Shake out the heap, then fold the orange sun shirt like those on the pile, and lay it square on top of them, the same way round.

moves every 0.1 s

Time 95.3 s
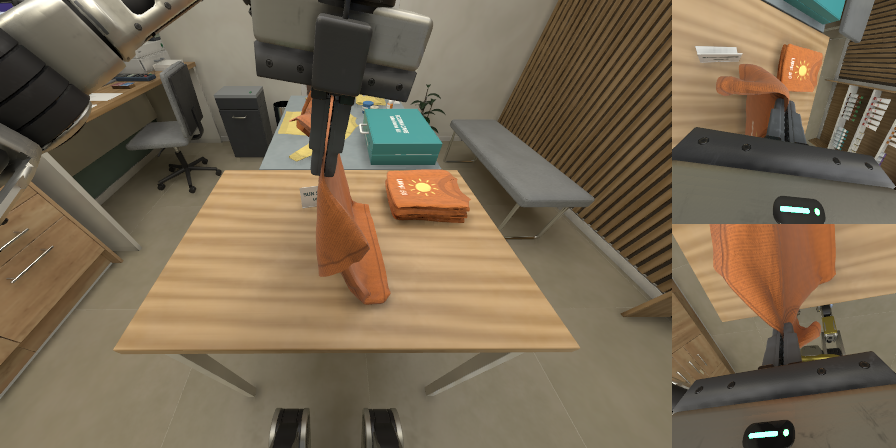C546 R497533302484599502599516500003e575478282 L498533369551583521586449493003e430514304 E500546

R484502500500500503500 L484502500499500503500
R492501500 L492501500
R497500500 L497500500
hold
hold
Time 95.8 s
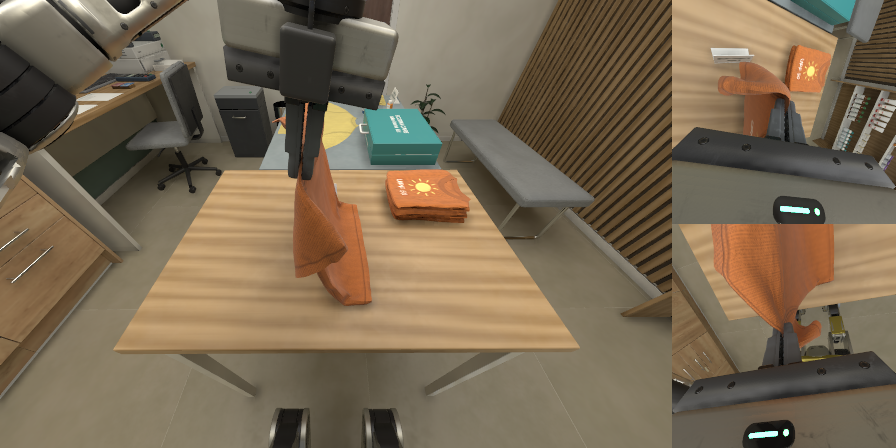C546 R492534302482598502598518500003e572478283 L493533369549585520587451494003e428514303 E500546

hold
hold
R501499499 L501499499
hold
hold
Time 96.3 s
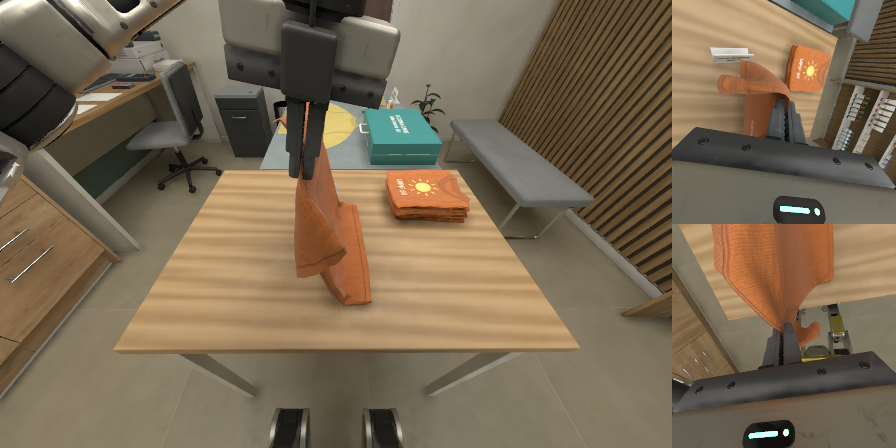C546 R492533302482598502598518500003e573478283 L493533369549585520587451494003e428514303 E500546

L500500500
hold
hold
hold
hold
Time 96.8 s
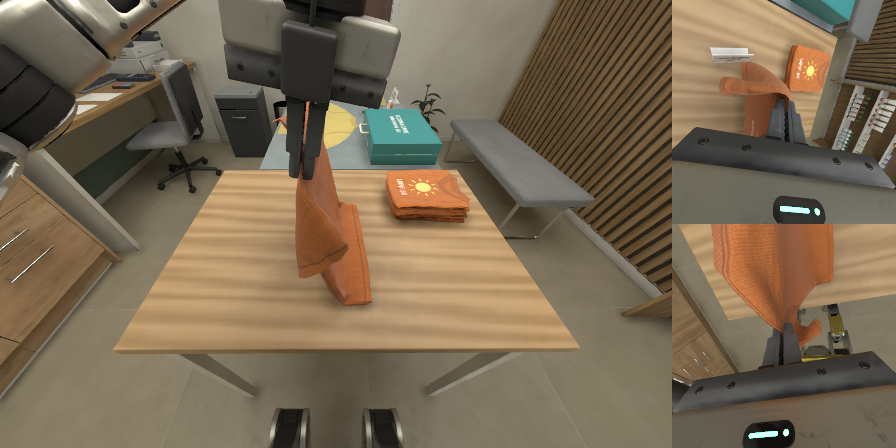C546 R492533302482598502598518500003e573478283 L493533369549585520587451494003e428514303 E500546

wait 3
R496502500 L496502500500500502500
R491505500 L492505500500499504500
R486509500 L486509500500499506500
R482512500499500501500 L482512500500499507500
R480515500 L479515500499499509500
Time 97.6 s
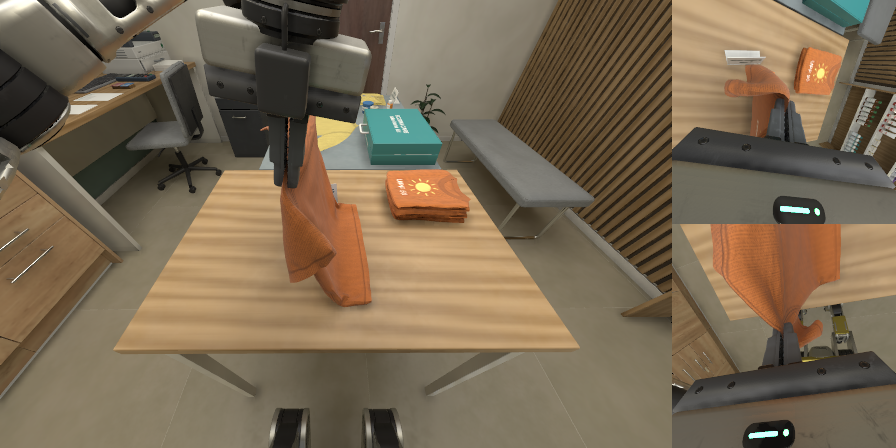C546 R487537302481598501598519500003e568479285 L488537369542588521591458495003e425514303 E500546

R479516500499500501500 L478516500499499510500
R478516500500500502500e480503504 L477516500500499510500
R478516499500500502500 L477516500500499509500e492499498
R478516499 L478517500499499509500e493498497
R478517500499500502500 L478516501500499510500
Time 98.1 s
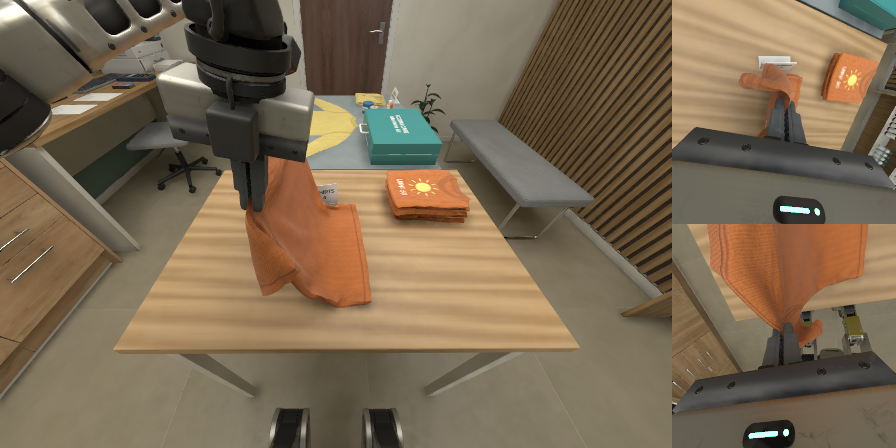C546 R475546302480598501598520499003e557481288 L476546369526594520597474497003e422514301 E500546

R478517500 L478517501500499510500
R479517500500500502500 L479517500500499510500
R479517500501500503500 L479518499500499510500
R479518500500500503500 L479518500500499510500
R480518500500500502500 L479519500500499510500
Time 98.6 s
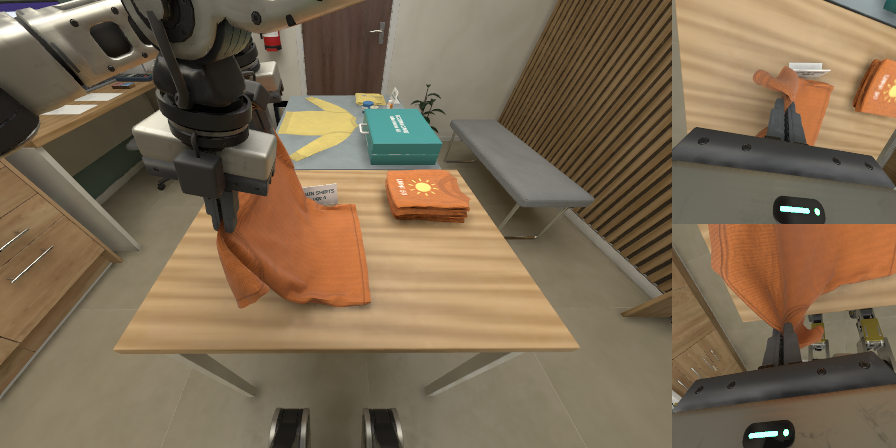C546 R464555302476597500597524500003e547486291 L465555369508597521600492499003e418515300 E500546

R480518500500500502500 L479519500500499509500
R480518500500500503500 L480519500500499508500
R480519500500500503500 L480519500500499508500
R481519500500500503500 L481519500500500507500
R481519500500500503500 L481518500500500507500
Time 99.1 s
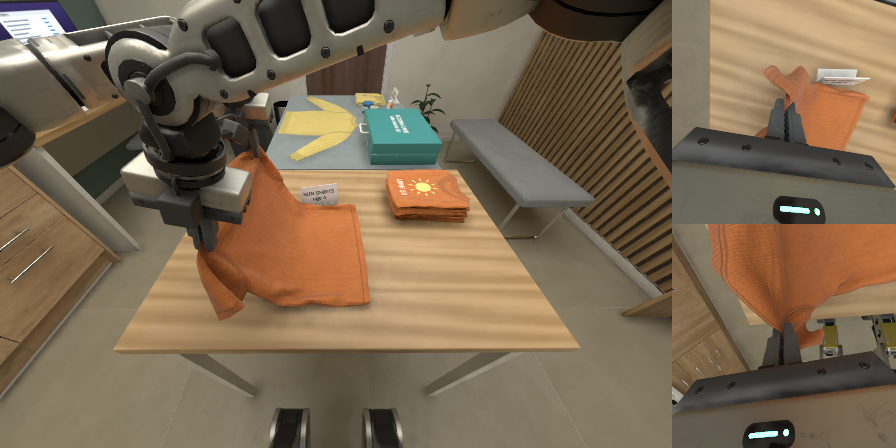C546 R453565302472596500596528500003e538492293 L454565369493598521600507500003e415518299 E500546

R482518500500500503500 L481518500500499507500
R484517500500500503500 L483517500500499506500
R487513500 L488513500500499504500
R491509499500500502500 L491509500500500503500
R496504500 L495505500500500502500
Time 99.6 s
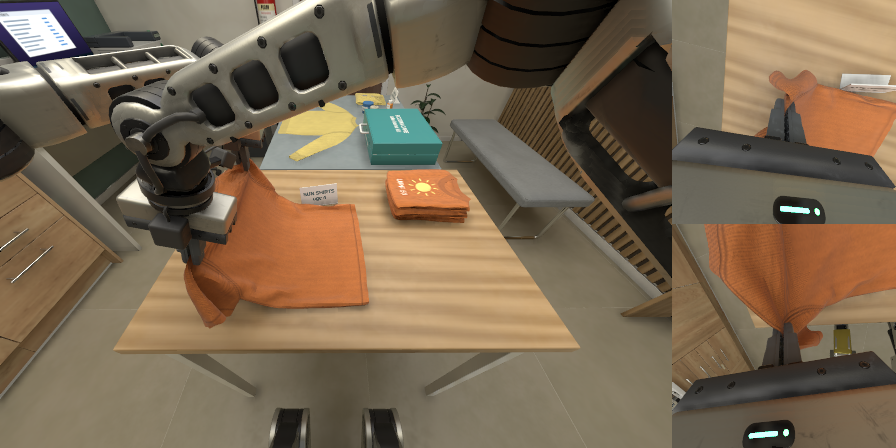C546 R446573302468595500595532500003e531497294 L447573369484597521599516501003e413521299 E500546

hold
hold
R500500500
hold
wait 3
L501500501
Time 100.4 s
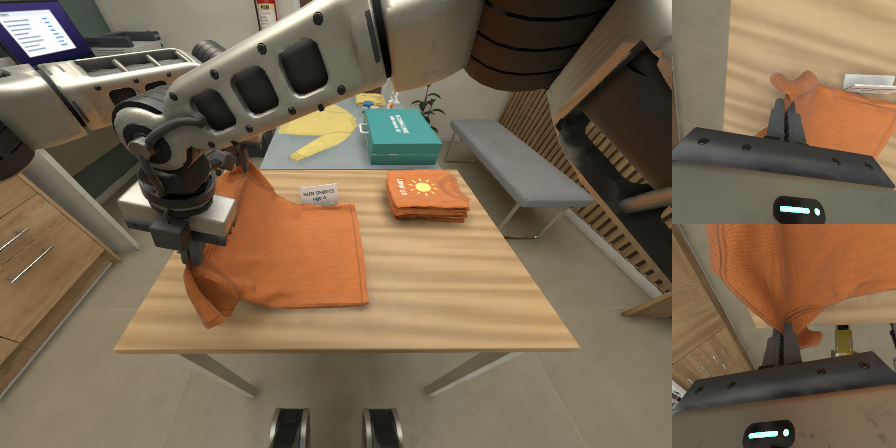C546 R445573302467594500594533500003e531498294 L446574369483596521599517501003e413521299 E500546

R501500500500501500500 L502500501 B499500502
R502500501 L503500501 B499500505
R502499502 L504499501500501500500 B500500509
R503500502500501500500 L505500502 B501500512
R504500503 L508500503500502500500 B500500514
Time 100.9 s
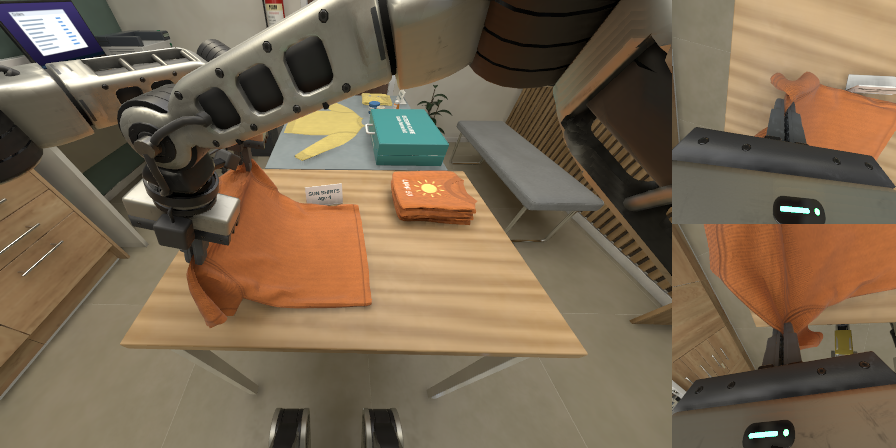C546 R446574303467595501595533498003e532497294 L448574370483596521599517500003e415521300 E500546

R506500504500502500500 L511500504501502500500 B500500517
R508500504500503500500 L514500505501503500500 B500500519
R509500505500503500500 L515500506500503500500 B500500521
R510500507500503500500 L518500506500503500500 B500500522
R511500507500504500500 L520500506500504500500 B500500522
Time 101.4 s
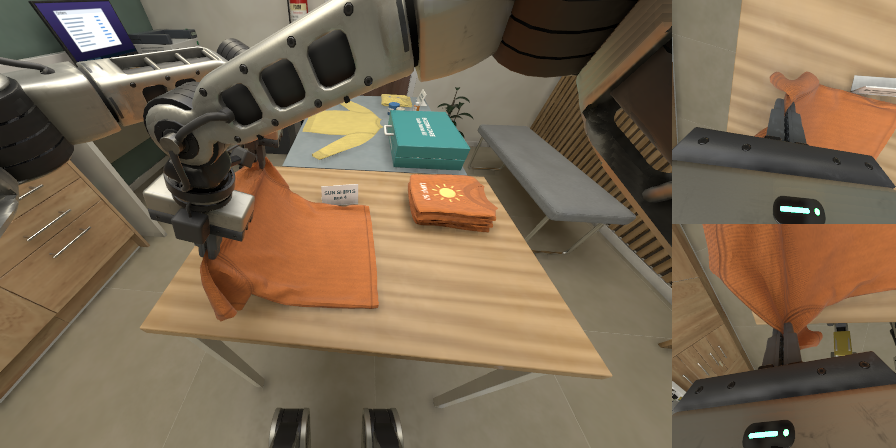C546 R451573306468595502594533493003e536496294 L456573373485596522598517495003e421521303 E500546

R512500507500504500500 L521500506500504500500 B500500522
R512500507500504500500 L522500506500504501500 B500500522
R512500506500504500500 L522500505500504501500 B500500522
R513500506500504500500 L522500505500504500500 B500500520
R513500506500504500500 L522500505501504500500 B500500518
